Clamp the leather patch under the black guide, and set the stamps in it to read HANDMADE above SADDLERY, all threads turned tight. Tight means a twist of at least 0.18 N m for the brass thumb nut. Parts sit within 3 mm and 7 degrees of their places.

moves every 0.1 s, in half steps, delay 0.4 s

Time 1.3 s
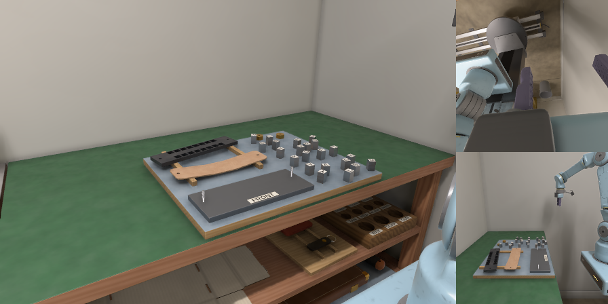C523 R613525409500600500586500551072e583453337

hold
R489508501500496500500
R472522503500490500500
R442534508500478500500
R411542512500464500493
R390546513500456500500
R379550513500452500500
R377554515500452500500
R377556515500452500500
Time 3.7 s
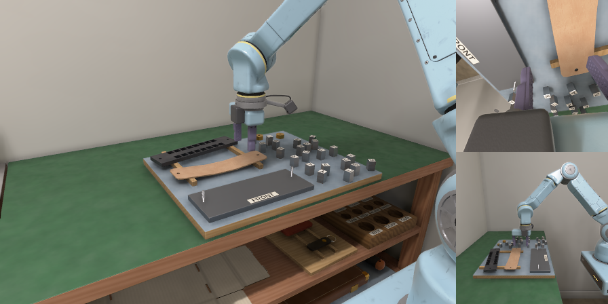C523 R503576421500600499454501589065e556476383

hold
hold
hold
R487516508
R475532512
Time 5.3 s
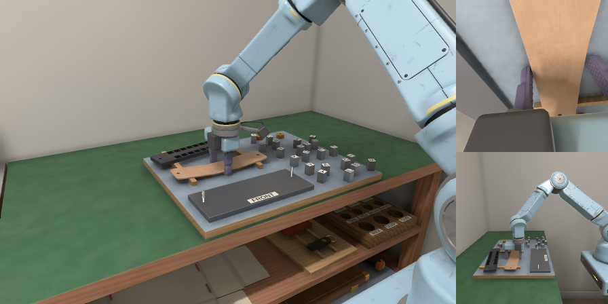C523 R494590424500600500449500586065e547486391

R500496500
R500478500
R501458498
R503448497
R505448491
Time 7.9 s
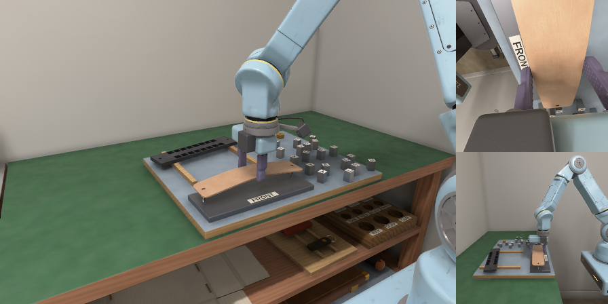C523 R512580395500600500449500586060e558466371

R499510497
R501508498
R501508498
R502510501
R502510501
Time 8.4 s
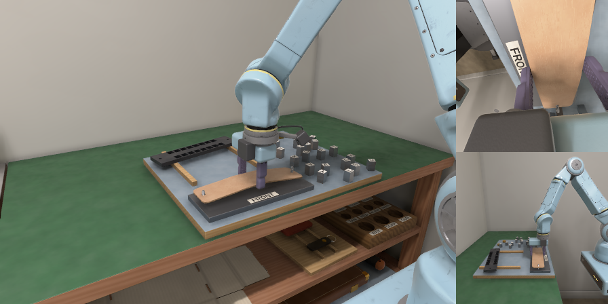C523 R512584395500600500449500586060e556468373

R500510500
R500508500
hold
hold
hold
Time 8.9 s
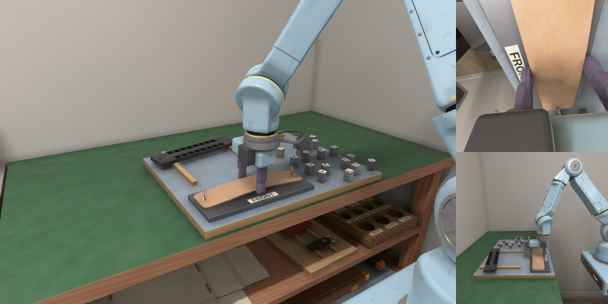C523 R512587395500600500449500586060e555469374

R500500500500500500506
hold
hold
hold
R500498500
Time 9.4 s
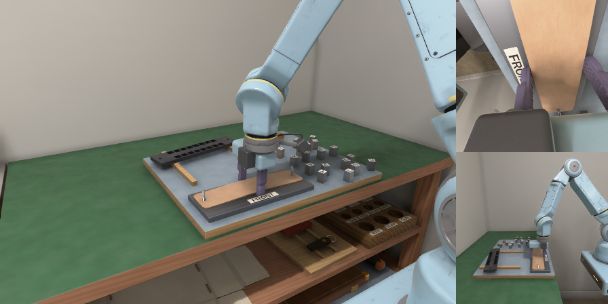C523 R512588395500600500449500586061e554470375

R501492498
R497482501
R495476509500498500500
R483476530500496500500
R466480556500494500500
R453488575500494500500
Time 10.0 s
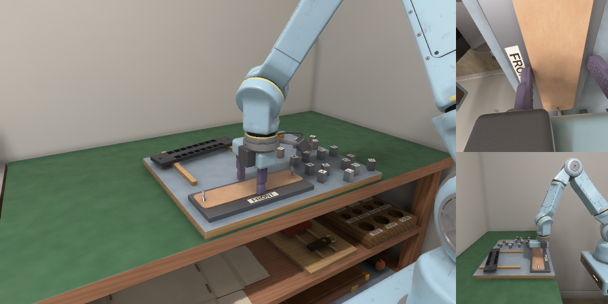C523 R512586394500600500449500586066e555469375

R447494585500492500500
R443498591500492500500
R441500596500492500500
R445500593500490500500
R445500593502490501500
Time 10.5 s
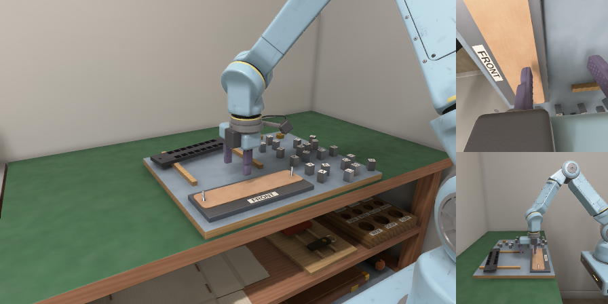C523 R504581408500600500445500584066e555472378

R443502592502492501500
R445502587500492500500
R454502571500492500500
R469502553
R484500528502498501500
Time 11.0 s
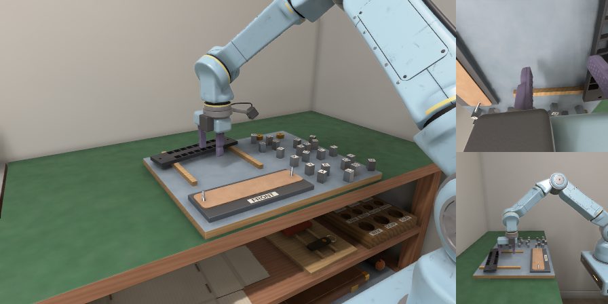C523 R486581436500600500438500578066e544491394

R492500510
hold
hold
R499508502
R499518504
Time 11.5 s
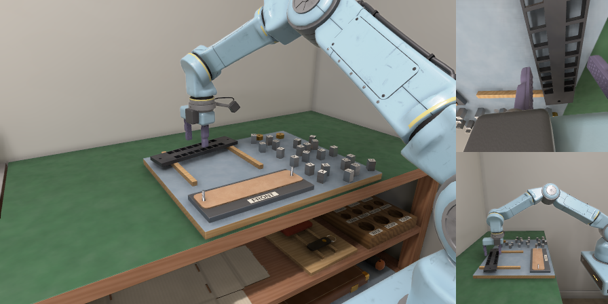C523 R478582447500600499435501576066e537501399

R497522503
R497522501
R500518500
R500512500
R500504500
hold
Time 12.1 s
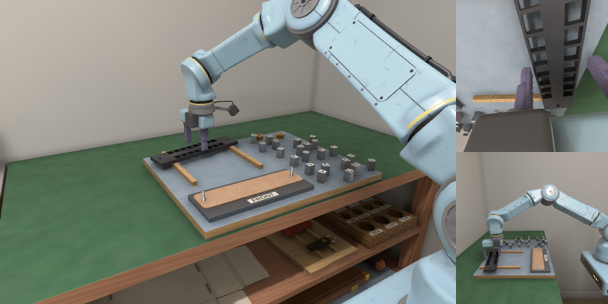C523 R478585448500600500435500576066e536503399

R500500500500500500488
hold
hold
hold
R503498499
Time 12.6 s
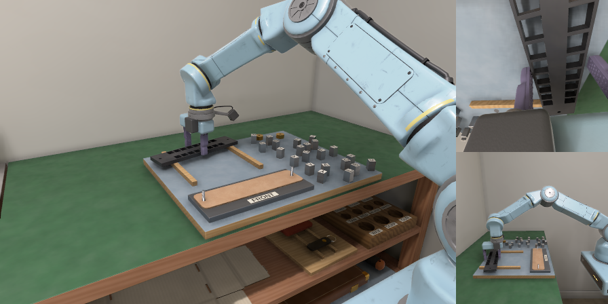C523 R478587448500600500435500576066e536504400

R508488490500500500492
R515478475500502500500e522470491
R526474456500504500500
R537476441500506500500
R544478428500506500500
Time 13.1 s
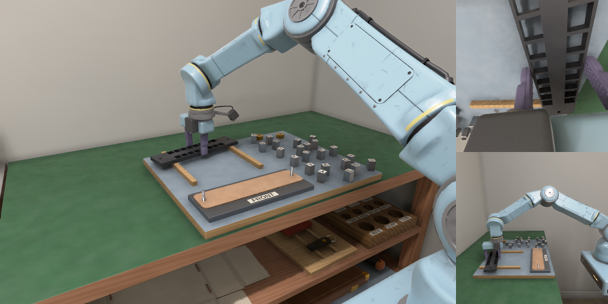C523 R478587448500600500435500576060e536504400

R545480425500508500500
R547484425500508500500
R548486423499508502500
R547488425499506502500
R545490425500506500500
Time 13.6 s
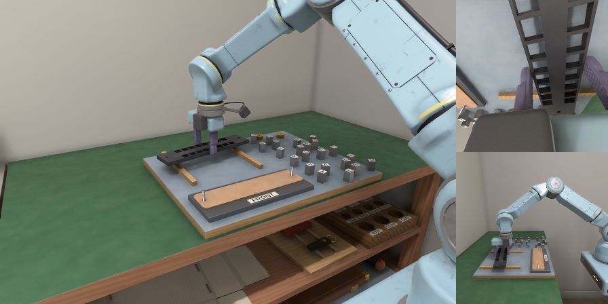C523 R487581433501600500438500579060e546487392

R545494425500508500500
R545498425500508500500
R546502429500506500500e521468463
R542506434498506499500
R531506452
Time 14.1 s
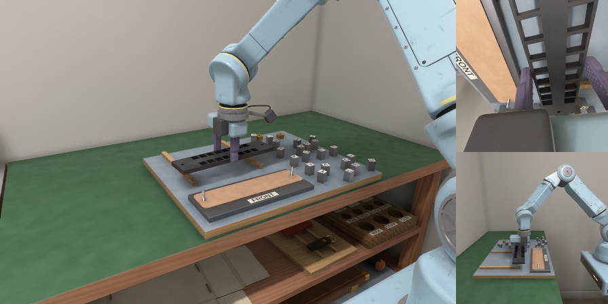C523 R500578412500600500444500583060e555473379

R517506468500504500500
R507504486
R503500497
hold
R500498500
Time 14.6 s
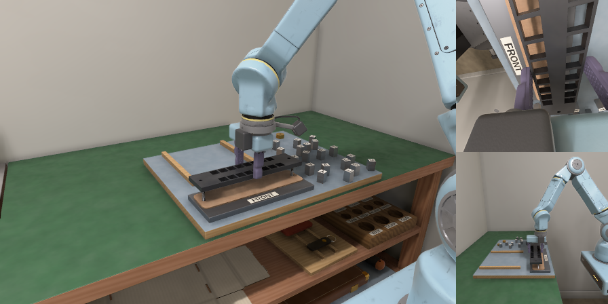C523 R511580396500600499448501586060e558467371

hold
R500500500
R500504500
R499506502
R499508502
R500512500
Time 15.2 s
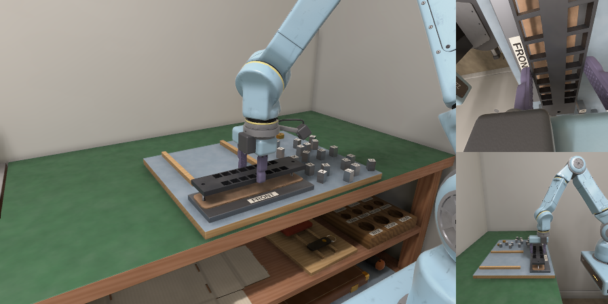C523 R512580394500600499449501586060e558466371

R501516498
R498514499
R500514500
R500512500
R500510500
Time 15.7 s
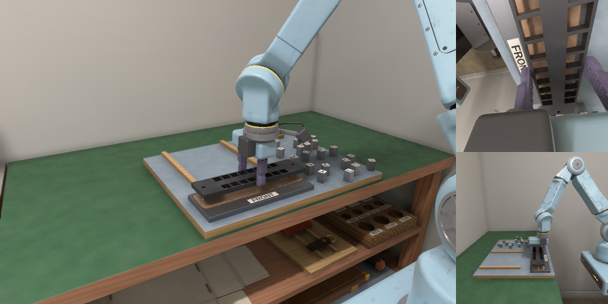C523 R512583395500600499449501586060e557468373

hold
hold
hold
R500500500500500500510
R500500500500500500506
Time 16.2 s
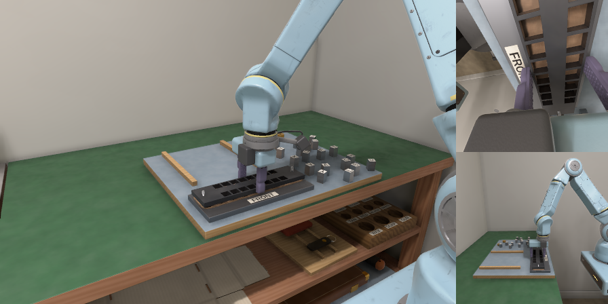C523 R511587395500600500449500586060e555469375

hold
hold
hold
R501494498
R503488499
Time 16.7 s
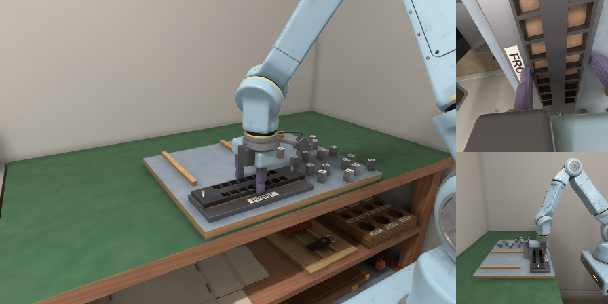C523 R511587395500600500449500586066e555469375

R504484501
R504484512
R511484542
R520488572500500500466
R527492598
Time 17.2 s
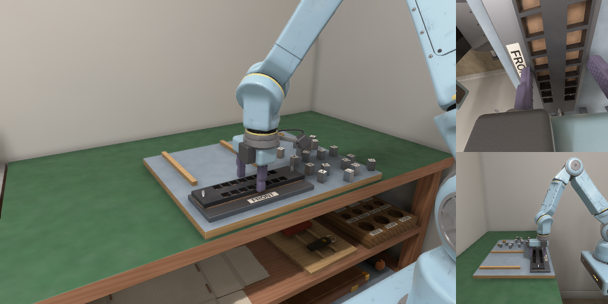C523 R512585394500600500449500586066e556468374

R532494615500498500500
R535494624
R536496622
R534496622
R534498622
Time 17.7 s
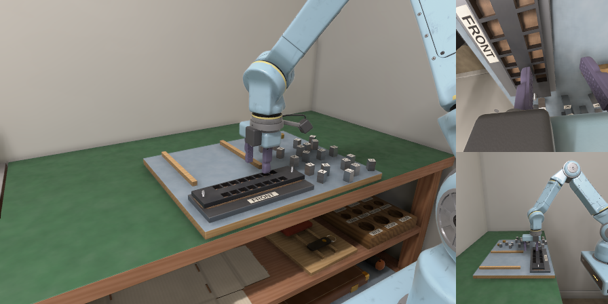C523 R517581415500600499449501586044e564473381

R534500622
R536500622501498498500
R534502622
R532506617
R529510605
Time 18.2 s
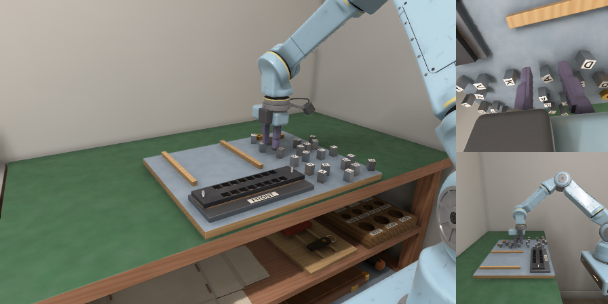C523 R527580449500600499448501586032e570486395

R525514593
R519514579502498501500
R515516560
R510514539
R504508518
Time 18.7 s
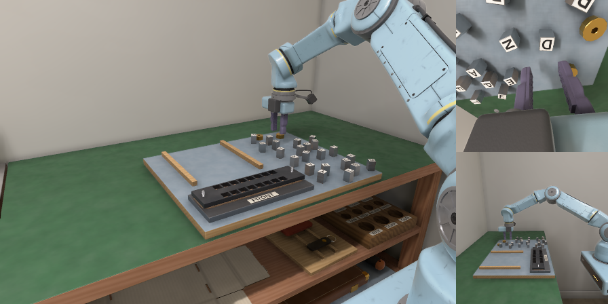C523 R535582479500600499448501585032e567508408

hold
hold
hold
hold
R499508502
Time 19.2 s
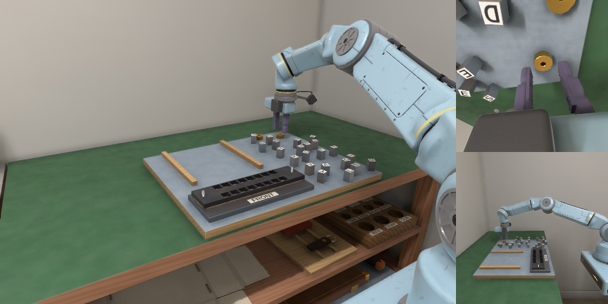C523 R538585488500600499447500585032e564519413

R499516504
R499520502
R500518500
R500516500
R500512500500500500488
hold
R500500500
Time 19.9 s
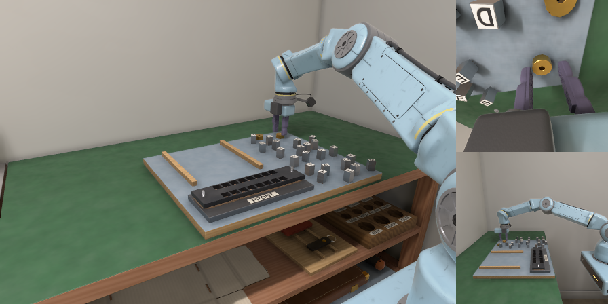C523 R537588489500600500447500585032e563521413

hold
R498498499
R498484499500500500493
R498470495500498500504
R488462475500486500500
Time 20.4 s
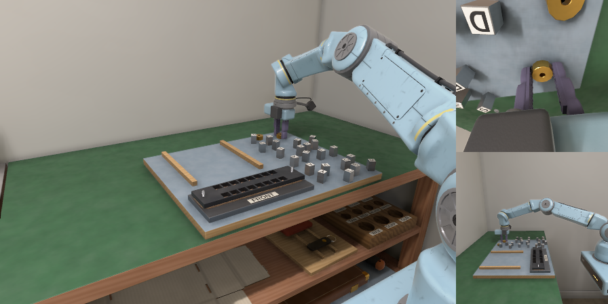C523 R537590489500600500447500585025e564522414

R473462449500472500500e519432475
R460468425500462500500
R454478412500454500500
R447484401500446500500
R443488389498442499500
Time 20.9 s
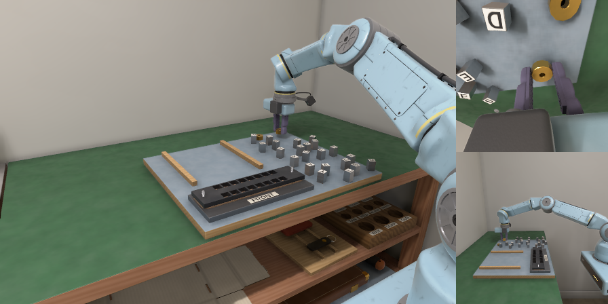C523 R535584485500600500441500581025e565512410

R439490384498438499500
R437492383500436500500
R439494384499438502500e497456467
R437494383497438501500e493464472
R437496383498438499500e484470473
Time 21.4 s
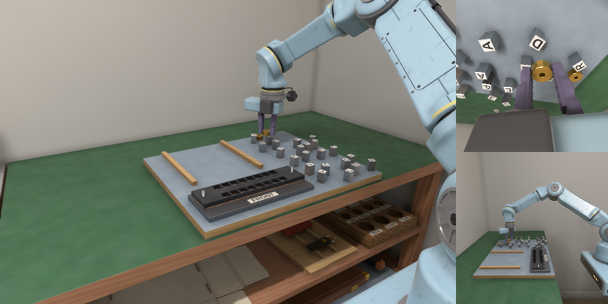C523 R522579458501600500410501543025e567492399

R437496383498438499500
R437496381500438500500
R438496386500440500500
R438498386498438499500
R440498391498440499500
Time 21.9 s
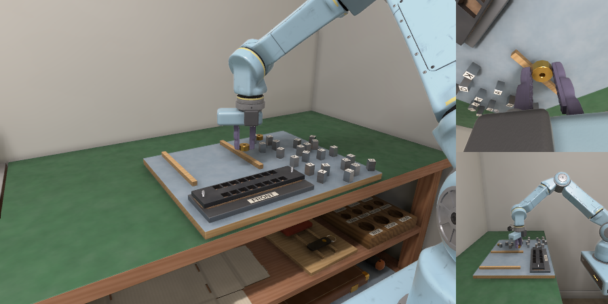C523 R505577426501600500401501485025e564482390

R453496410499452502500
R468498438499468502500
R483498469498484499500
R493500489
R499500497500500500500
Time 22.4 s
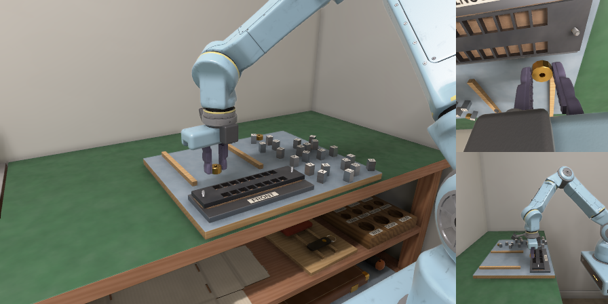C523 R489576395501600501425501434025e554477384

R500500500
hold
R499504502
R502512501
R500516500
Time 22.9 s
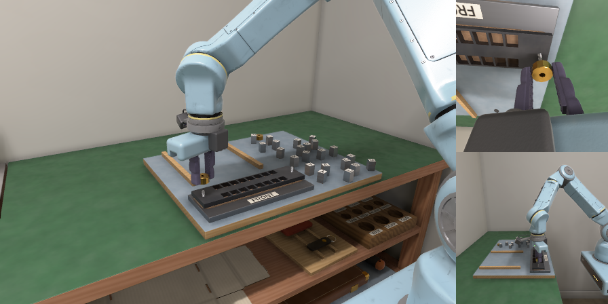C523 R486576389500600500433500426025e552477384

R500518500
R500518500
R502516501
R500512500
R500512500
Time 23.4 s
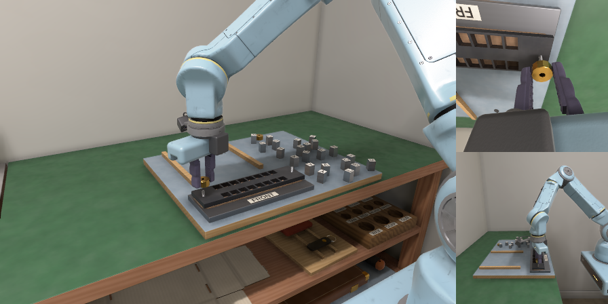C523 R486578389500600500433501426025e551478385

R500510500
hold
hold
R503500497500532500500e501498498
R504500495500566500500
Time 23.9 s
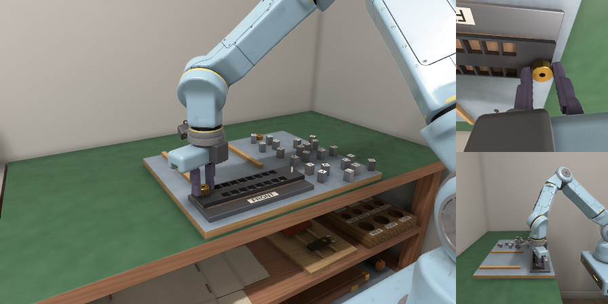C523 R486583389500600500433501426025e549481386

R504500493500588500500e477472462
R503500491500600500500e471468454
R501500490500604500500e475476462
R499500489500606500500
R497500490500608500500
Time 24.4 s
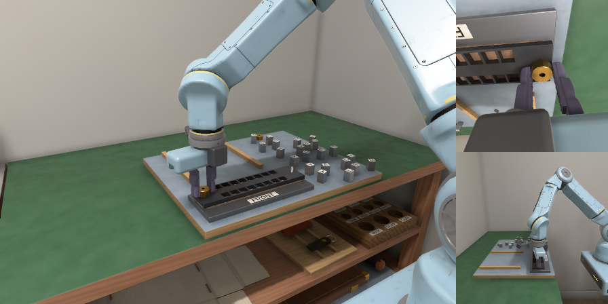C523 R486583388500600500412500452025e547478383

R495500490500610500500
R492500491500608500500
R492500493500608500500
R489500494500610500500
R489500496500610500500
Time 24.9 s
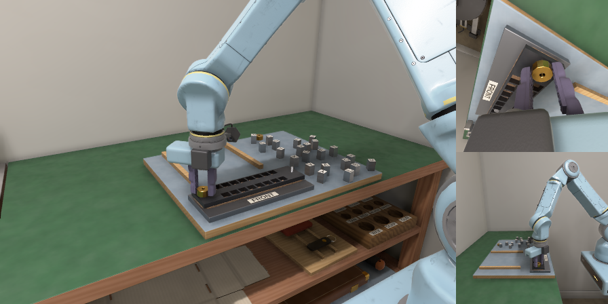C523 R486583385500600499412500548025e540472373

R487500500500608500500
R489500502500610500500
R490500505500610500500
R489500507500608500500
R491500508500608500500
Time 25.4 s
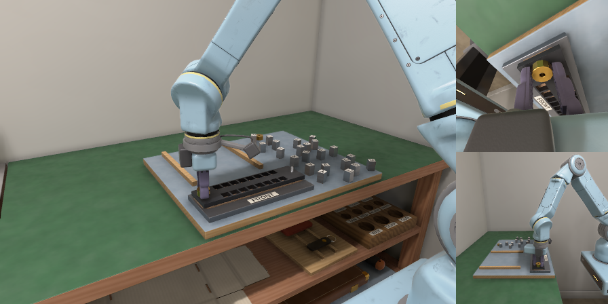C523 R484583384500600499497501600025e532470365

R492500510500608500500
R496500511500610500500
R498500512500608500500
R500500513500608500500
R502500511500608500500
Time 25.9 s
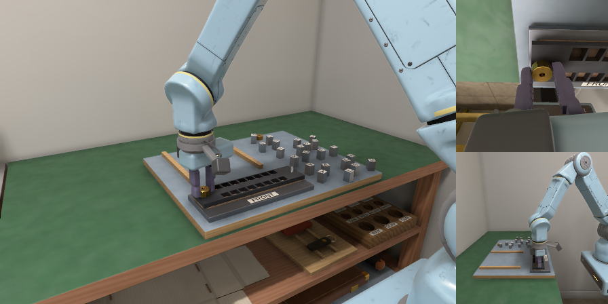C523 R481583385500600500578500562025e526470359

R505500510500608500500
R507500511500610500500e482502479
R508500509502610501500e482502479
R508500507502608501500
R509500503500596500500
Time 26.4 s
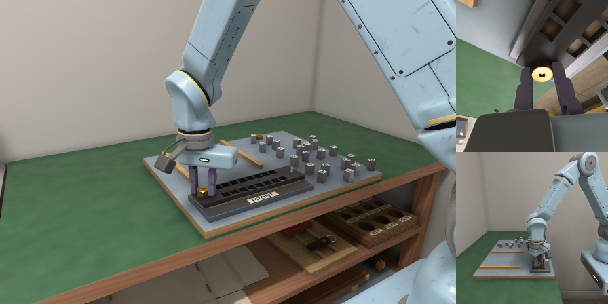C523 R481583388500600500589500454025e518471350

R508500503500580500510
R504500501502550501508
R502500501502520501500
R503500499500504500500
hold
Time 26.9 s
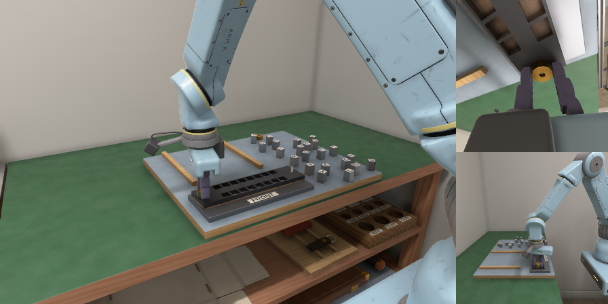C523 R483583390500600500512500401025e513472345

hold
hold
hold
R499500504500486500500
R496500507500466500500
R490500503500436500500
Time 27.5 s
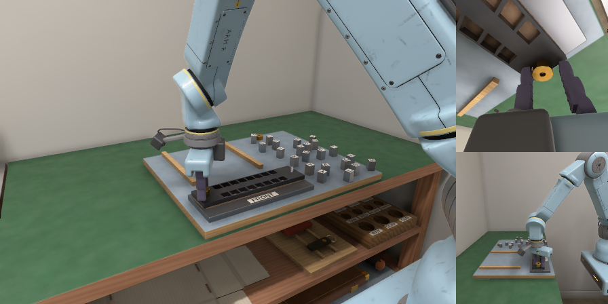C523 R484583390500600501496501400033e512472344

R488500498500412500500
R487500494500400500500
R488500492500396500500
R489500490500392500500
R491500489500392500500
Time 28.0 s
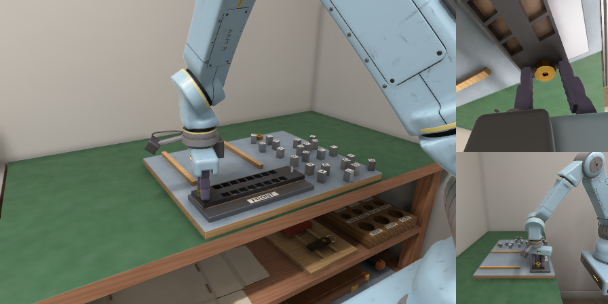C523 R482583390500600501541501409033e515471347

R496500486501392498500
R499500485501390498500
R501500484500392500500
R505500487498394499500
R506500487500392500500
